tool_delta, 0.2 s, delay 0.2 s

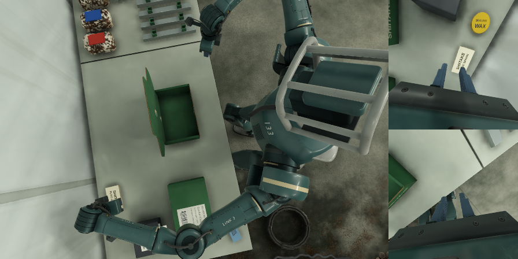R 57 859 461, 0 100 0, 25 0 97, 30. L -304 873 -166, 1 100 0, -95 0 -30, 30. Base. Camera 1822, 0 99 14, 100 0 0

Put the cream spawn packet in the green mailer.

R500500500 L500500500 B504518486
